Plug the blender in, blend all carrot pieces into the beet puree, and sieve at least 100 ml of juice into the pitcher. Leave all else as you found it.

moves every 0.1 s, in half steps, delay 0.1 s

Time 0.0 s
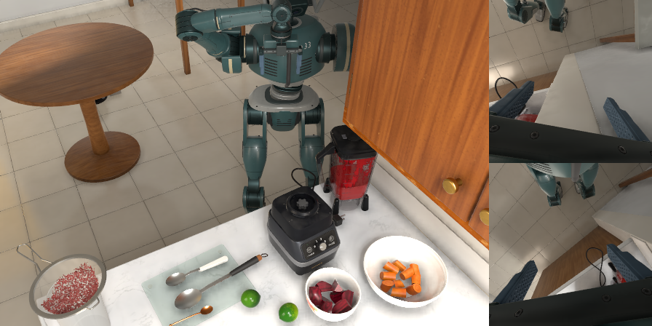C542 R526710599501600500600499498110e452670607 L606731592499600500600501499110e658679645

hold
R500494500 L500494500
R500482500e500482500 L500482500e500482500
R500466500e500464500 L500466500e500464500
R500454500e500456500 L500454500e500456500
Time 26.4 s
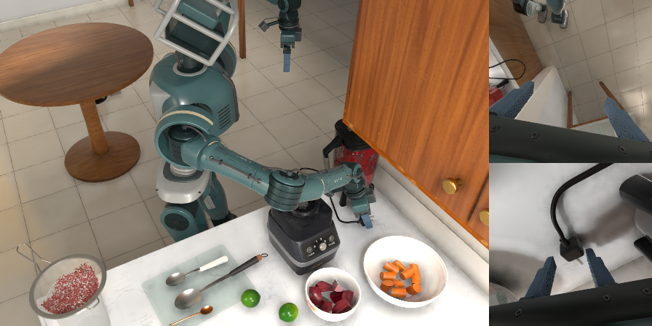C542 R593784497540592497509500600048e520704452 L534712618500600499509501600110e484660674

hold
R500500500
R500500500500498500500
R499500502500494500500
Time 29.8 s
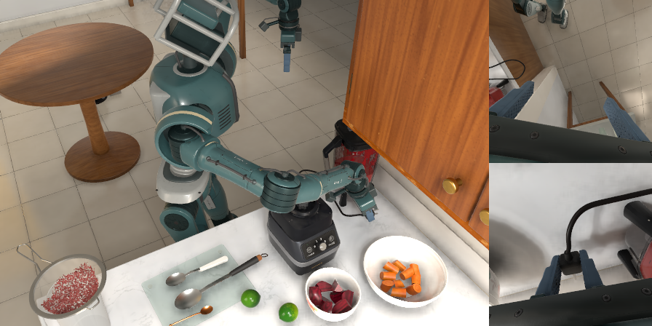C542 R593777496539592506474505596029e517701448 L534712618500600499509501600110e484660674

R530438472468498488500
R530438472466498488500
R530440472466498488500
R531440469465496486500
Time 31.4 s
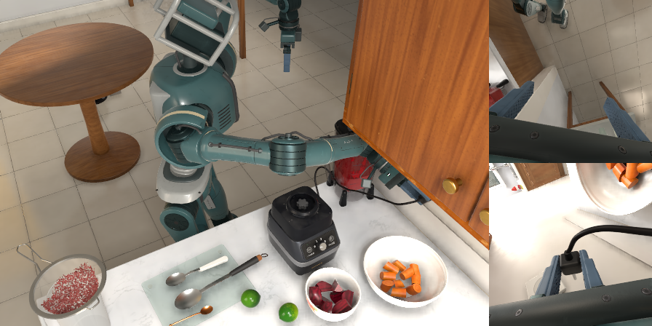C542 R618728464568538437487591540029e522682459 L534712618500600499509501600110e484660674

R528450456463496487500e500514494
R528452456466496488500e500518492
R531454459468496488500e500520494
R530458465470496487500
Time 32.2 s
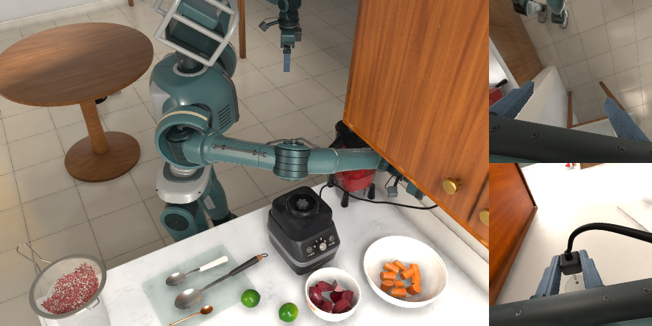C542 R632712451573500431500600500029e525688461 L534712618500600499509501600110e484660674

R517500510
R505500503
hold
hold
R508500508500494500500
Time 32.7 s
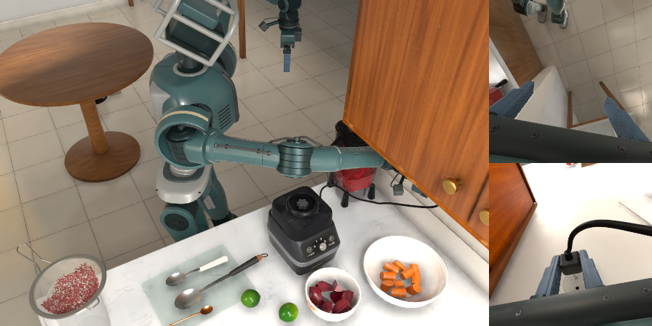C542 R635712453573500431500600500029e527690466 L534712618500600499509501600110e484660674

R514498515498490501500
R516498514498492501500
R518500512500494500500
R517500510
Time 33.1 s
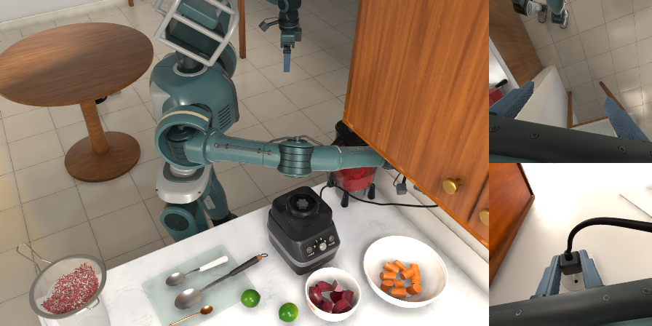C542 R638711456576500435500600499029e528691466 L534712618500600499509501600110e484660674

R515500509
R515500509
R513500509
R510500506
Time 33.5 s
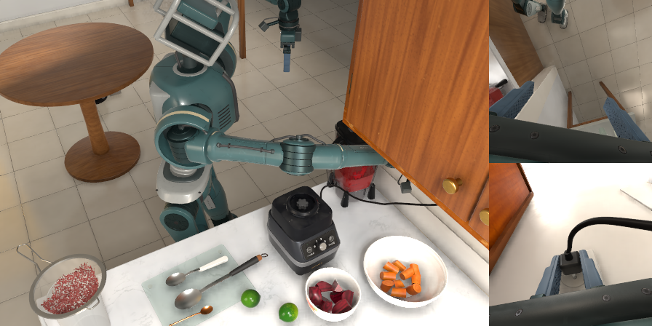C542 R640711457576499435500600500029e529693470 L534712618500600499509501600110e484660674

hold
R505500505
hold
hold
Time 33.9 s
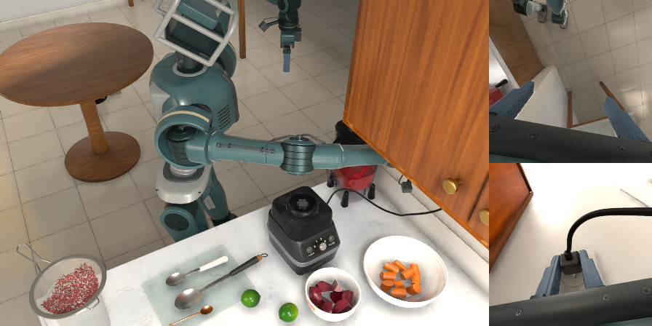C542 R641711457576499436500600500029e530693471 L534712618500600499509501600110e484660674

hold
hold
R510500508
R515500511
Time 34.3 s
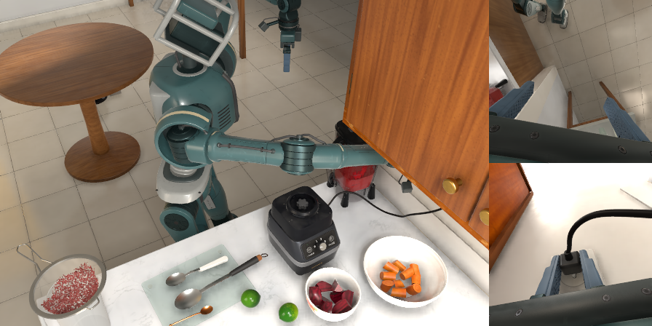C542 R641711457576499436500600500029e530693471 L534712618500600499509501600110e484660674

R520500511
R524500514
R527500516
R529500515
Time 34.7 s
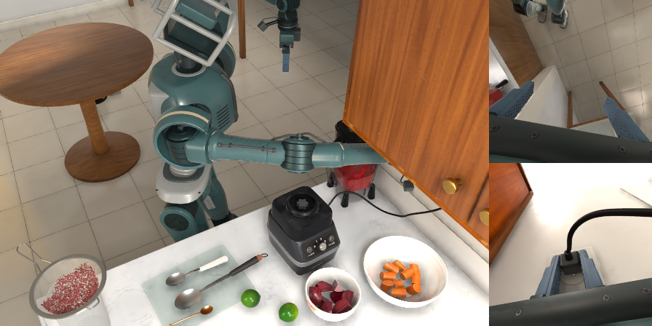C542 R643711458576500435500600499029e531695475 L533712617500600499509501600110e484660674

R526500514
R524500512
hold
hold
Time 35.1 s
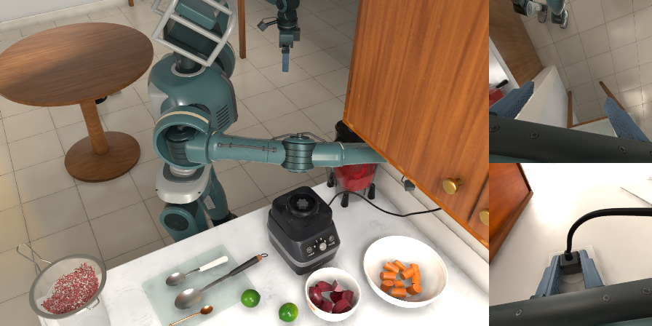C542 R643711458576499435501600500029e531696476 L533712617500600499509501600110e484660674

R531500517
R536500519
R526500514
R515500509
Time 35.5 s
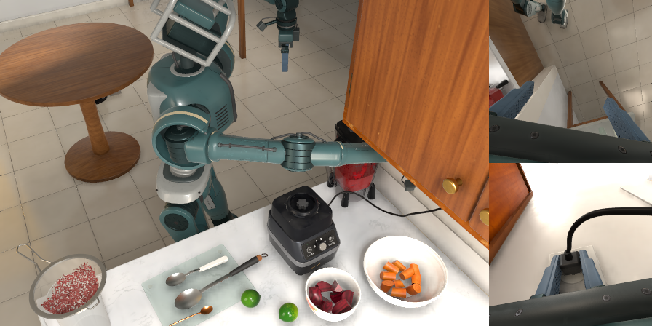C542 R643711458575500434501600500029e532697478 L532712617500600499509501600110e484660674

R503500503
R494500500e492482477
R492500500e495484483
hold
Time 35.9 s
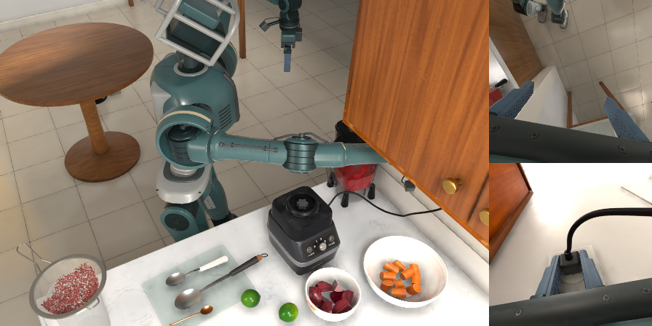C542 R643711458576499435501600500029e531694474 L534712618500600499508501600110e484660674

hold
R500500506
R504500509
R514500515
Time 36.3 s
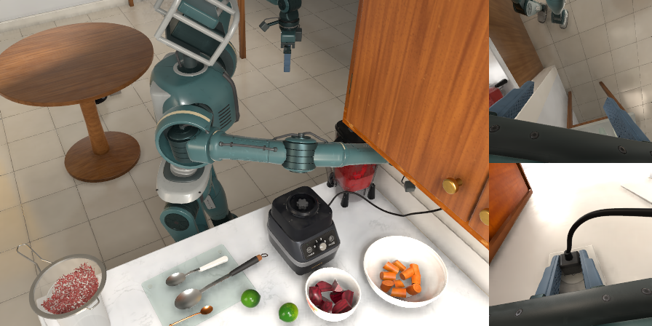C542 R643711458577499436501600500029e531694474 L534712618500600499509501600110e484660674

R522500521
R529500523
R532500527498492501500
R534500526498490501500
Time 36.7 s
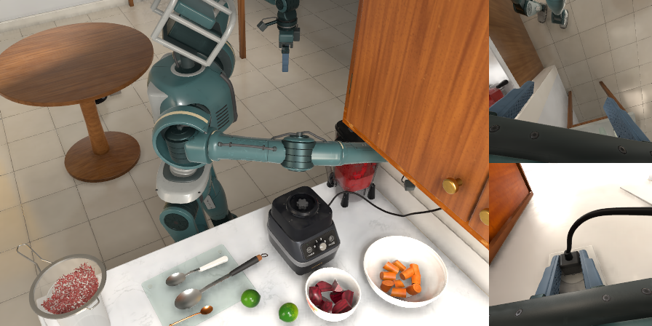C542 R643711458575500434501600500029e532696478 L532712617500600499509501600110e484660674

R534502528498486501500
R534502528499484502500
R534502528501482502500
R529502523499484502500
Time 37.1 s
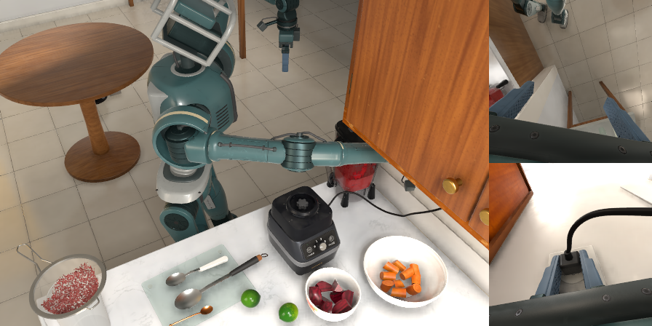C542 R643711458576500435501600500029e532696477 L533712617500600499509501600110e484660674

R519500518498488501500
R511500510498494501500
R505500505499496502500
R503500505499498502500
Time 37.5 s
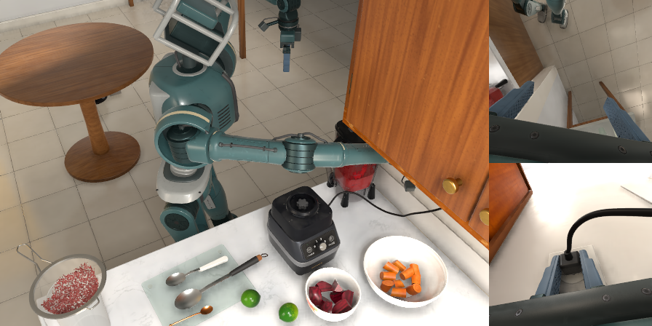C542 R643711458576499435501600500029e531695475 L534712618500600499508501600110e484660674

hold
hold
R503502503500498500521
R501502504
hold
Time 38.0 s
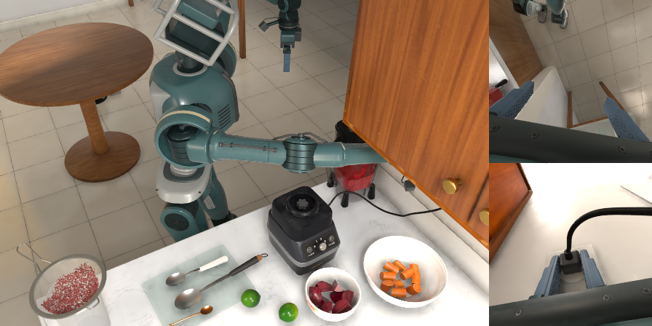C542 R643711459576500435501600500036e531694474 L534712618500600499509501600110e484660674

R498500501
R490498509
R482498519
R472496526e492476486
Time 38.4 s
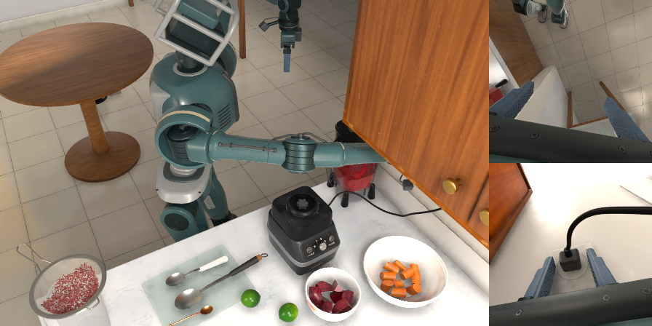C542 R642711460577500436500600500050e531694473 L534712618500600499509501600110e484660674

R459490525e485466475
R441482513500498500500e478460456
R428478502500496500500
R420478504500488500500
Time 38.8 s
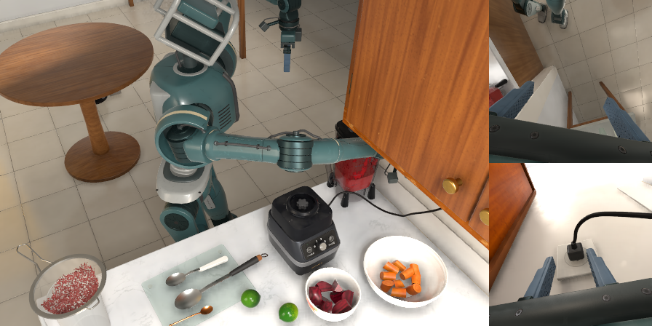C542 R631709465577499437500600500050e527687467 L534712618500600499509501600110e484660674

R419486513501478498500
R418492517501472498500e436492413
R417492522501468496500e430502415
R417492524501466496500
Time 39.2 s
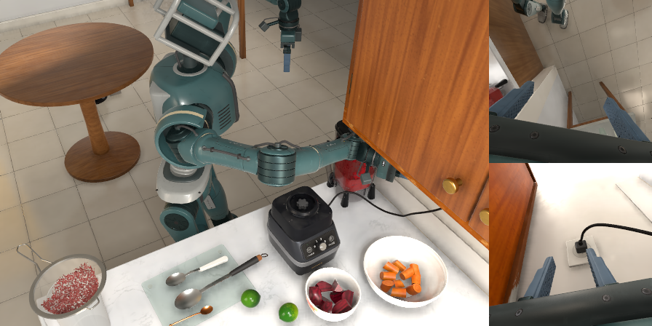C542 R613706468587499451502600500050e515681449 L534713618500600499509501600110e484660674

R422494525499466496500
R439498520499474498500
R460498513499482498500e460524465
R483498506e477524477
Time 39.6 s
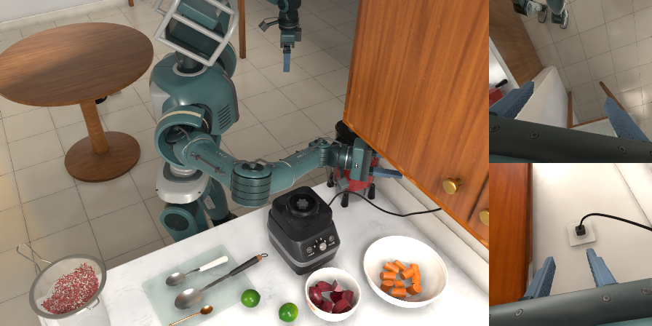C542 R598705473596497471504600501050e500682435 L534712618500600499509501600110e484660674

R496500501e494508493
hold
hold
hold
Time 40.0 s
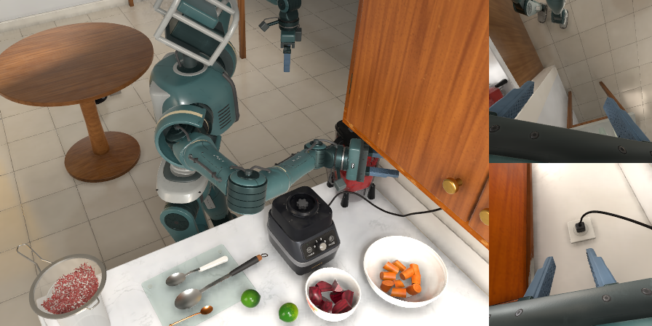C542 R597705473596496473504600500050e498685433 L534712618500600499509501600110e484660674

R501498504500498500500
R502492516494492500500
R504484532487486497500
R504476548480480495500e502500501
R505466567471472493500e502502501
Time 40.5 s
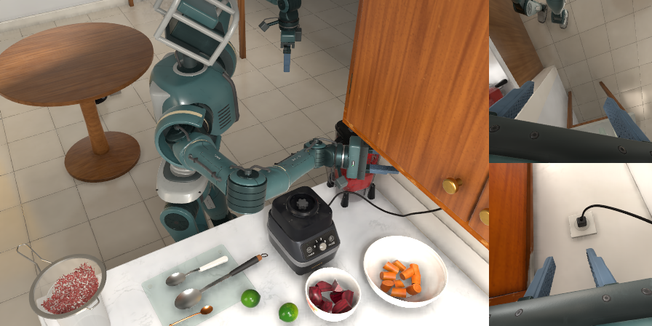C542 R597704475597495477505600497050e498685433 L534712618500600499509501600110e484660674

R501460582463466491500e500498500
R492456597455462487500e503496503
R481454610448458483500e503496503
R470454622440454476500e502496501
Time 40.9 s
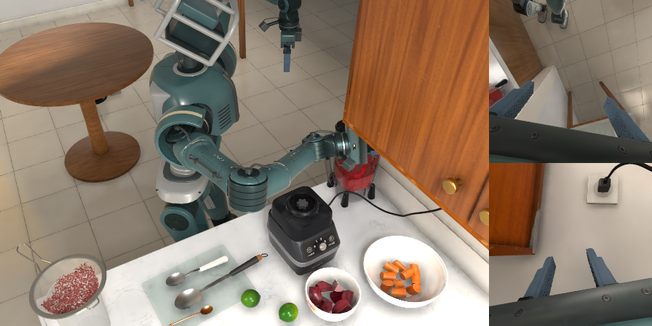C542 R597695494599485506516594471050e498684434 L534712618500600499509501600110e484660674

R455456628432452468500e505498505
R439464632423452460500e505496505
R424476629418452453500e505496505
R412488622415452446500e505496505
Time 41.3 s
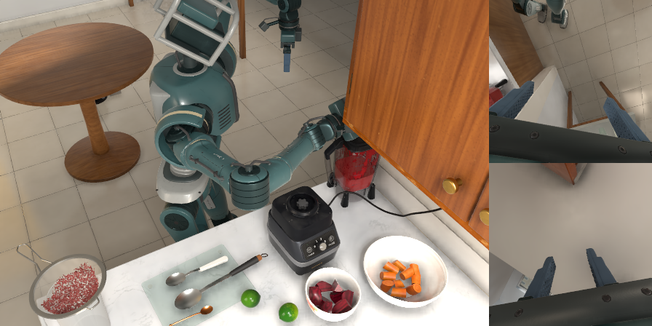C542 R588685522585479549550562440050e500683435 L534712618500600499509501600110e484660674

R403504610411452436500e505496505
R401522594409454429500e505496505
R406538574410456424500e505494505
R413550554411456420500
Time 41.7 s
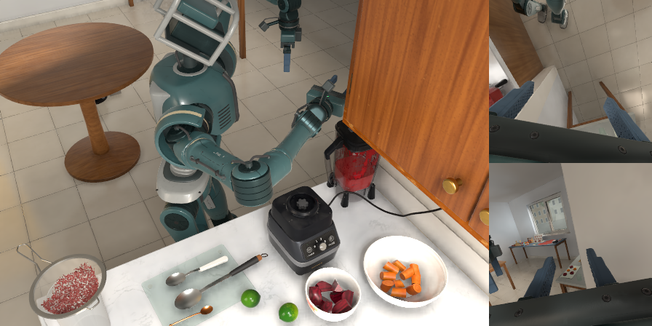C542 R568686547554494584583487446050e501681436 L534712618500600499509501600110e484660674

R426558532412458416500
R445564510414460415500
R463562493417460418500e510506506
R482558478420464422500e510506506
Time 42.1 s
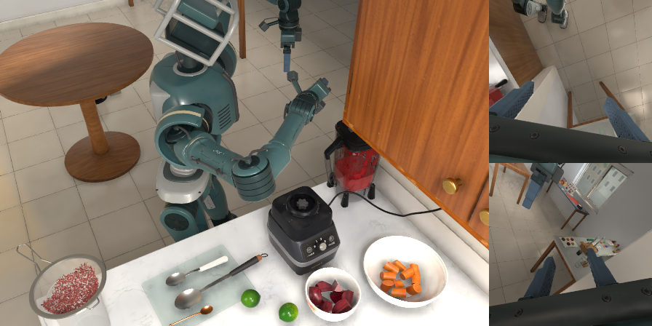C542 R552698555533529590560420504050e502679437 L534712618500600499509501600110e484660674

R499548465422468423500e506496507
R511536456425470429500e504492507
R520522451429474436500e503492505
R528510449433480443500e506494507
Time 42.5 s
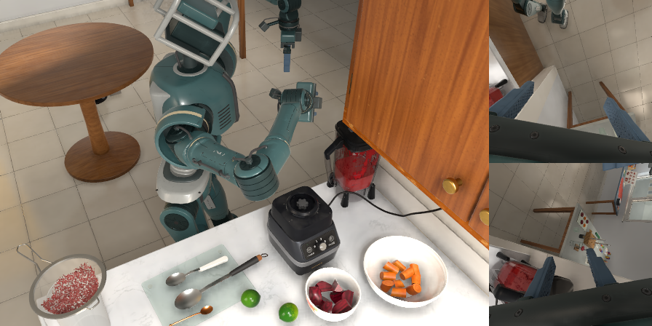C542 R551709548539559571502423564050e503679439 L534712618500600499509501600110e484660674

R530502449439484450500e506496507
R529494453445486456500e503492505
R526488458453490463500e503494505
R521484463461494469500e503498503
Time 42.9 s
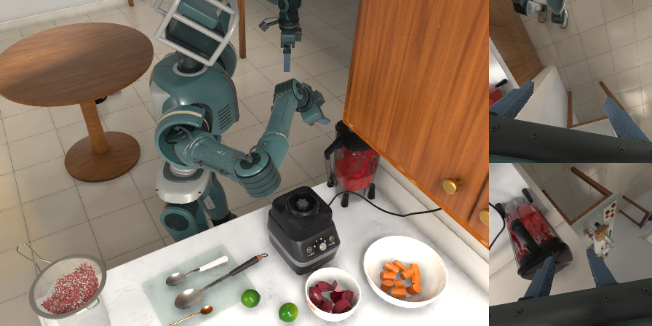C542 R557709537556568546469466589050e504678440 L534712618500600499509501600110e484660674

R517484469469496475500e503500503
R512486476477498483500e503498503
R509492485485500489500e503498503
R504496493493500496500
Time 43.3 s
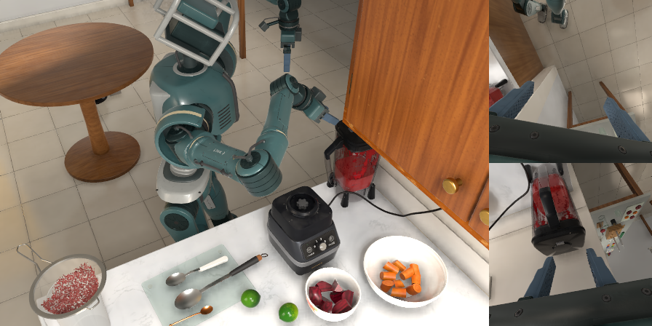C542 R561706530567567532462494592050e505678440 L534712618500600499509501600110e484660674

hold
R500500500500500500500
R500500500
hold
R502506499500502500497
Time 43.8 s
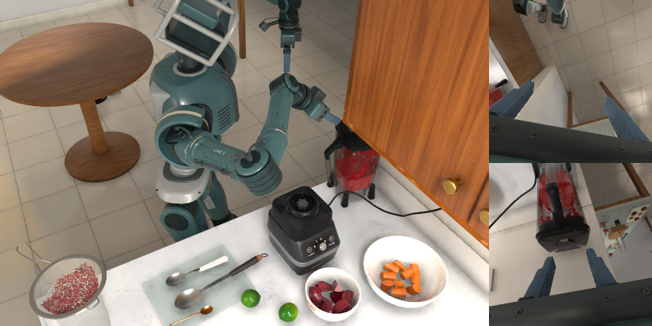C542 R561705529569566529461500592050e505678440 L534712618500600499509501600110e484660674

R502518499500502500497
R504540499500504500500
R505566497501508502500
R507584496501510502493
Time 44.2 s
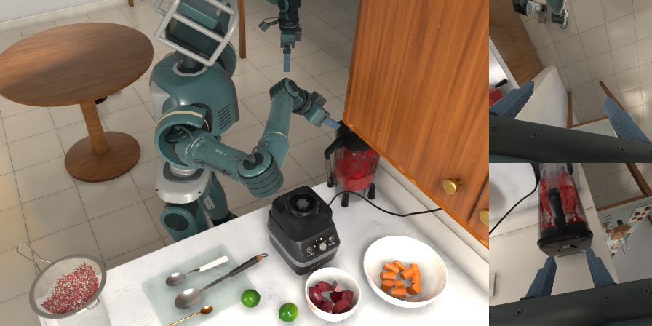C542 R562712528570566527464500593047e506680440 L534712618500600499509501600110e484660674

R509590496501510502500
R508586498501508502500
R506576500
R505570503e512532507
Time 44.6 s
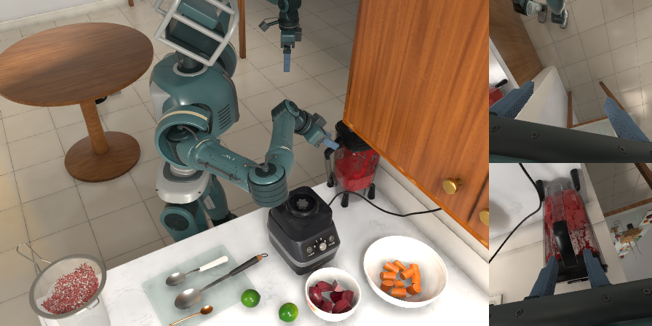C542 R564731528571567522471499596040e510689442 L534712618500600499509501600110e484660674

R505568503
R507564502
R507564502
R509556502
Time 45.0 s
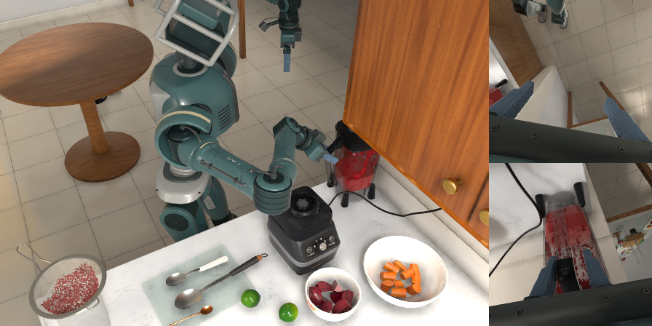C542 R566746528571567522471500596040e512696443 L534712618500600499509501600110e484660674

R516532504
R518514506
R518506506
R514502505
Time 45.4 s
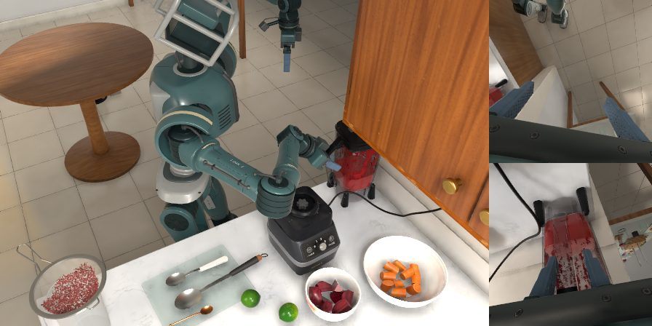C542 R569753529571567522471500596040e514701445 L534712618500600499509501600110e484660674

R507500502
hold
R504500501500502500460
hold
